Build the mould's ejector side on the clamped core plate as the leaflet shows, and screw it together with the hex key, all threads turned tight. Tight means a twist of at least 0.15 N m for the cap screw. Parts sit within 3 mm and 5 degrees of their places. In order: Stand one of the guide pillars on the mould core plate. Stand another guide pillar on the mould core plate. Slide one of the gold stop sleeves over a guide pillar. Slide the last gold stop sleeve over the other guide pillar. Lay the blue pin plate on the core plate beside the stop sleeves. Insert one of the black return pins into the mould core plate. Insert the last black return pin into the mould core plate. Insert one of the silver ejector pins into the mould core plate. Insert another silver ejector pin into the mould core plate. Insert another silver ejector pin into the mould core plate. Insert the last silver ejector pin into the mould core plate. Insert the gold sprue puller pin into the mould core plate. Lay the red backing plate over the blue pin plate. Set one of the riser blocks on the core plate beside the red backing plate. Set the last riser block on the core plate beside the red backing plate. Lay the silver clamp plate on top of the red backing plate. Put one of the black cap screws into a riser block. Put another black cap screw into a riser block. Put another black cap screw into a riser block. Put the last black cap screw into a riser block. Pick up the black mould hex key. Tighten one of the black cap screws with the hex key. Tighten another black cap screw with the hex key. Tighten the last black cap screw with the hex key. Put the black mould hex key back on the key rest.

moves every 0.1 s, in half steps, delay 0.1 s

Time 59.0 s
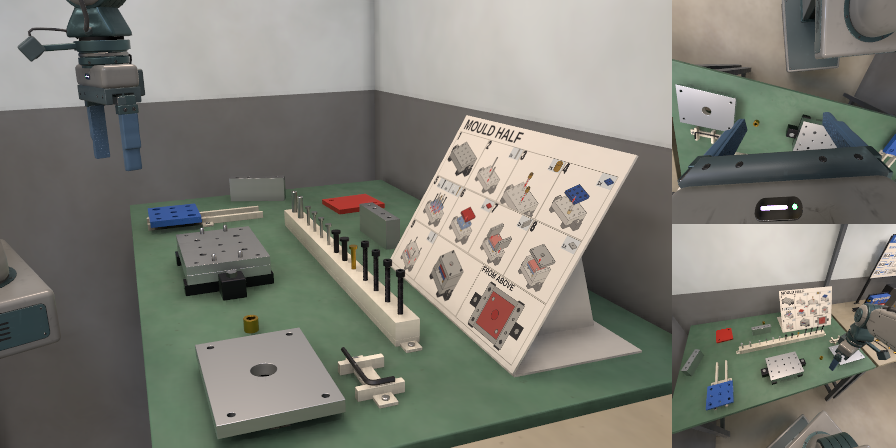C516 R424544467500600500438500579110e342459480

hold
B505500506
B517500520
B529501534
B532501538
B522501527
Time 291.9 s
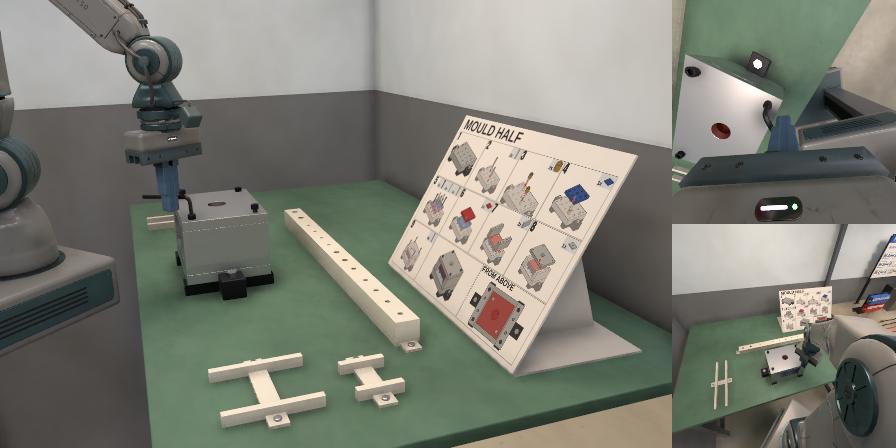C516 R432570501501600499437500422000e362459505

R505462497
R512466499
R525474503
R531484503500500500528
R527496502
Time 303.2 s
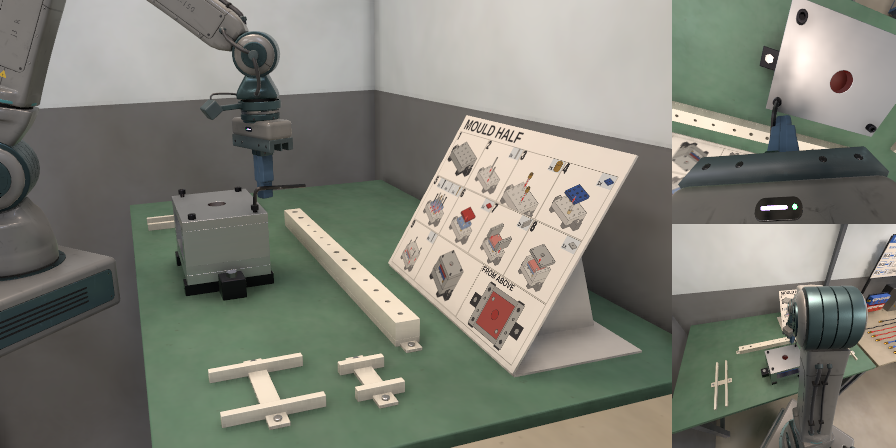C516 R470569513500600500436500577000e394465514

R498500437500520500500
R471500443500518500500
R448500466500518498500
R436498489500520498500
R441498521500520500500
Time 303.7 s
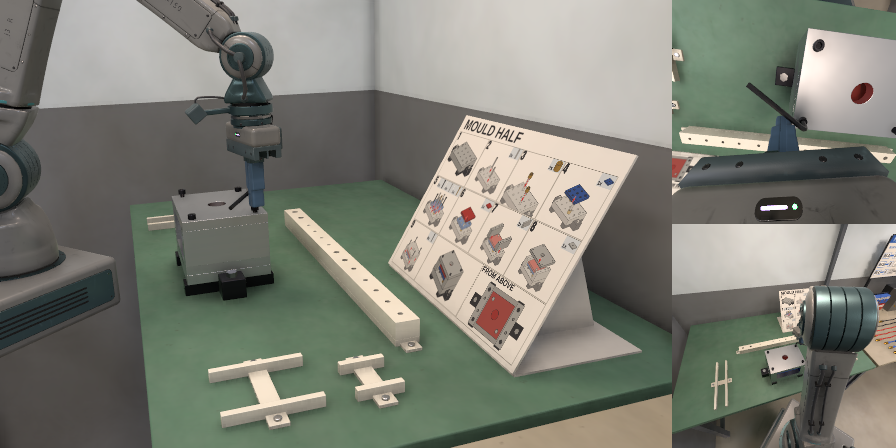C516 R465569501500600500450500587000e393464511

R456500544500520502500
R483502561500518502500
R505502562500518500500
R535500550500518500500
R554500531500520500500
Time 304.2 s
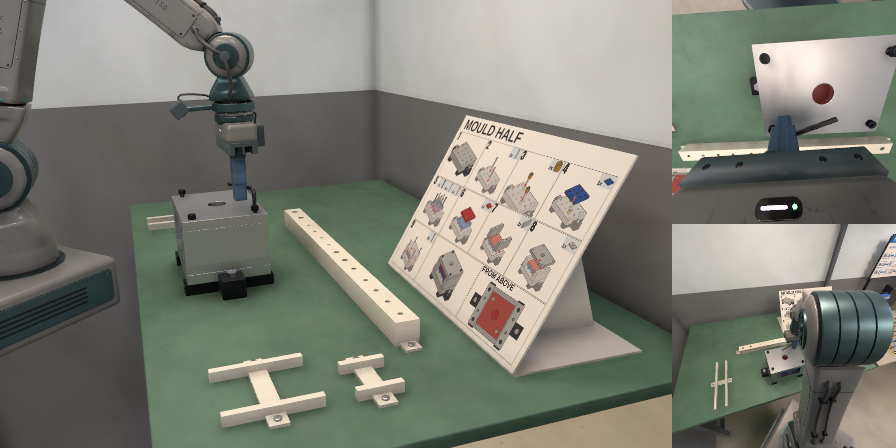C516 R459569513500600500466500594000e386462512

R562502503500520500500
R557502481500518500500
R536500478
R514500491502504500500
hold
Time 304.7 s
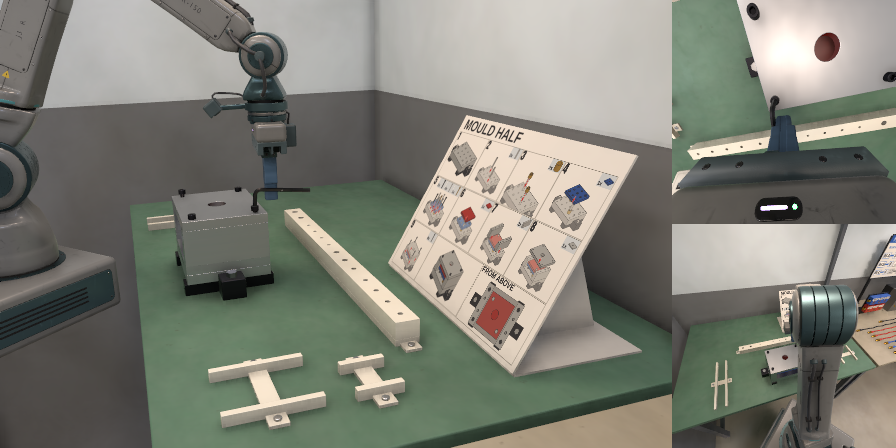C516 R472570513499600500479500598000e396466515

R500500500
hold
R502500481498504500500
R503500456498512500500
R491500441500518500500
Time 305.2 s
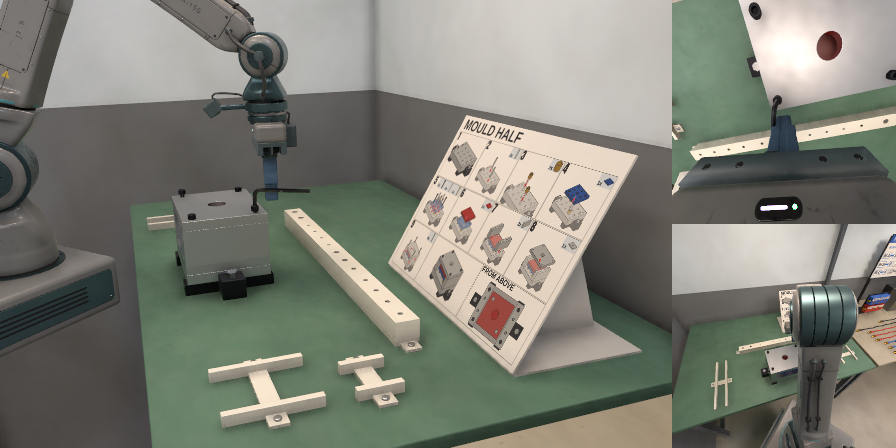C516 R472570510500600500481500598000e397466515

R471500443502520500500
R450498466500520500500
R437498491500520500500
R441500521500518500500
R455500545500518500500
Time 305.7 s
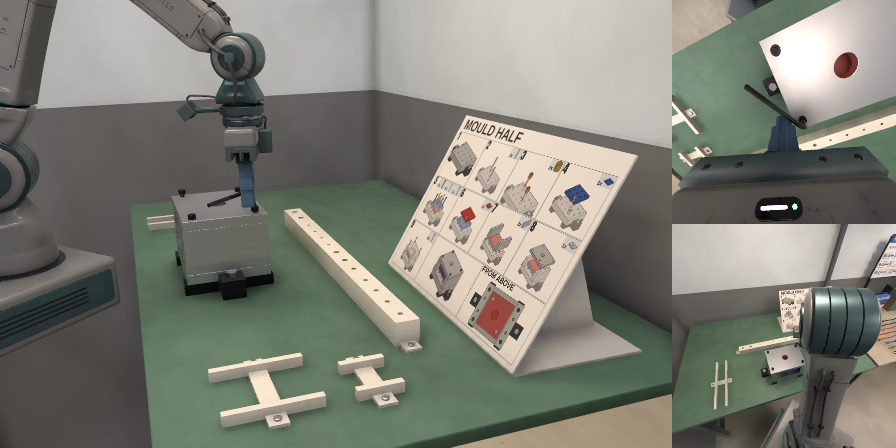C516 R462570502500600500499500600000e390464511

R480500560498520500500
R508502564498520500500
R536502552500518500500
R556502531502518502500
R562500503502520500500
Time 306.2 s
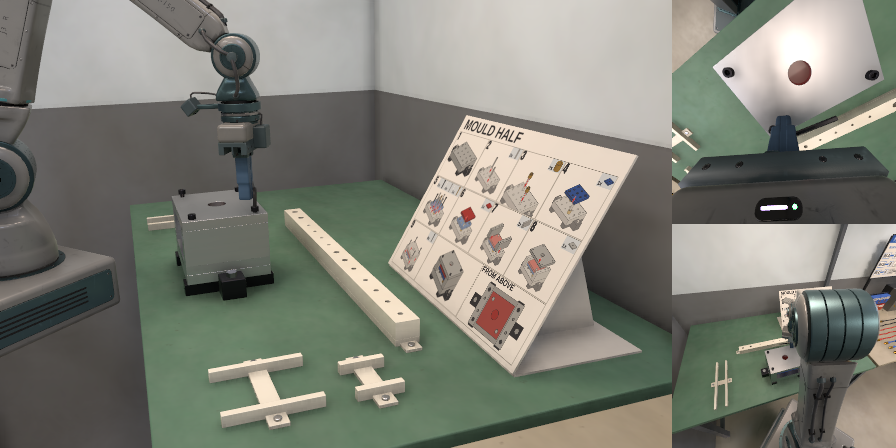C516 R462570515500600500516500599000e388463514

R558500475500520500500
R538500451500518500500
R515500437500520500500
R485500440500520498500
R459500452500518498500
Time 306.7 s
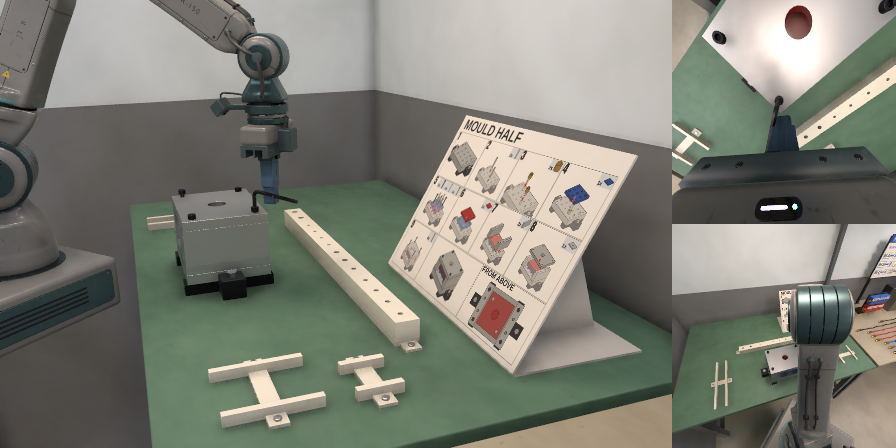C516 R472570506499600500533500594000e397466516

R443500476500518500500
R437500502500520500500
R447500530500520500500
R463500553500518500500
R493500563500518500500
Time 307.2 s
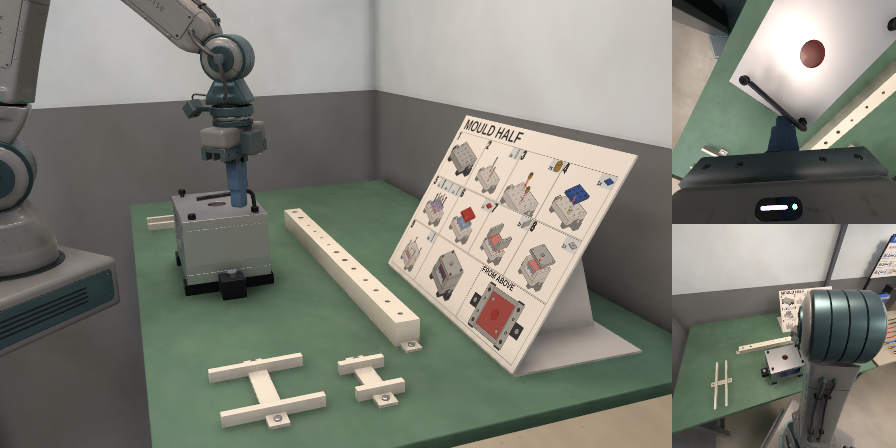C516 R458570505500600500549500587000e387463512

R520500561500520502500
R544500544500520502500
R560502522500518500500
R561502489500518500500
R553500462500520500500
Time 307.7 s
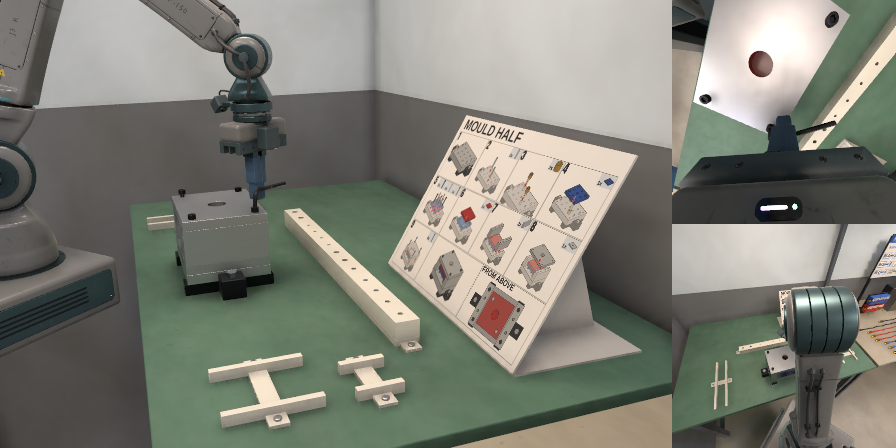C516 R467570516500600500563500578000e391464517

R534500452500518500500
R513500454500514498500
R502490471500508498500
R500476490
R498466502
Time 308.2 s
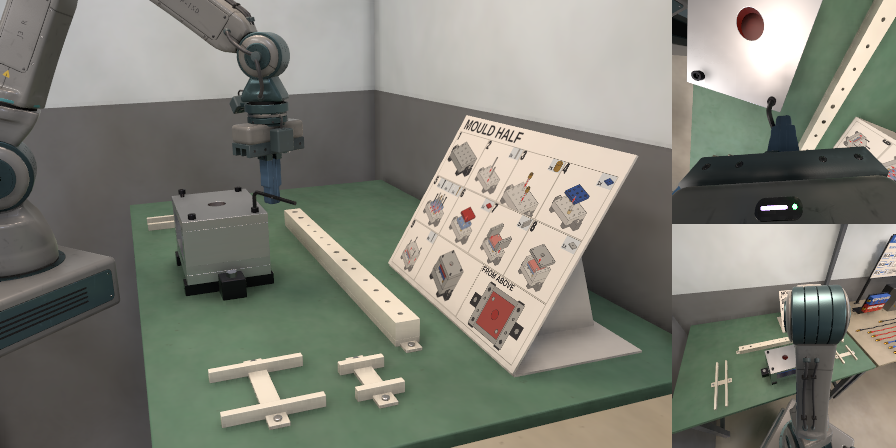C516 R473569506500600500572500569000e398467517

R491462506
R480468502
R471478500500500500528
R471492500
R480500500
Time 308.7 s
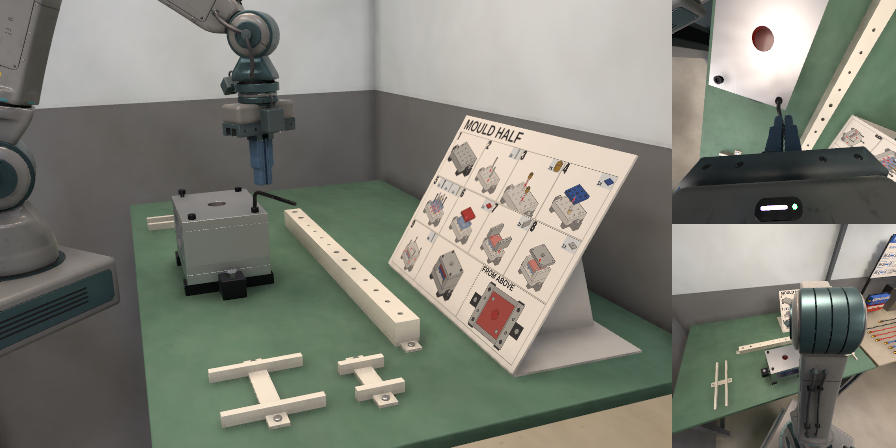C516 R468561507500600500572500569018e391464515

R490506500
hold
hold
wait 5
R500516502500488500500
R498530502500478500500
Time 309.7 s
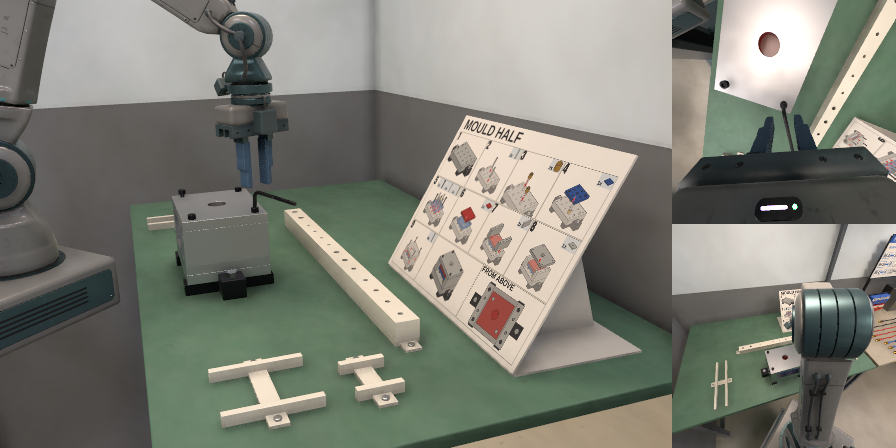C516 R466562507500600500572500569028e389463515

R498538502500482502500
R500532500
R500520500500498500500
R500506500502500498472
R498500500
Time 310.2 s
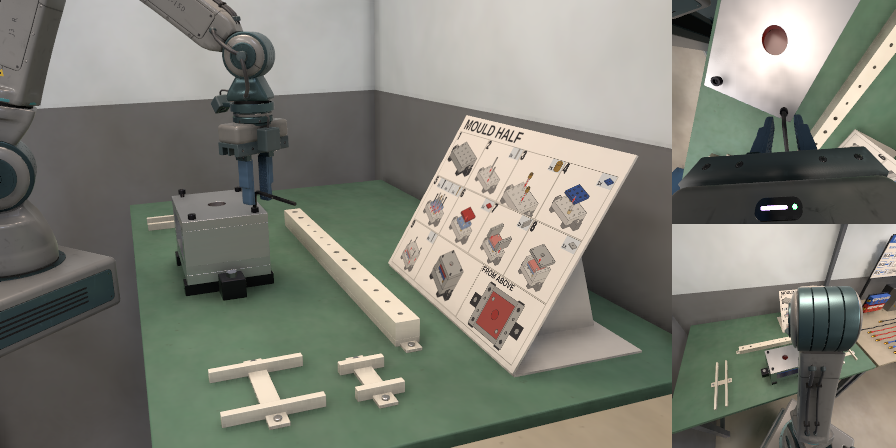C516 R466570507499600500564501577028e393465516

R500500500500500500500
hold
R500500500500502500500
R498500498500518500500
R498500498500538500500
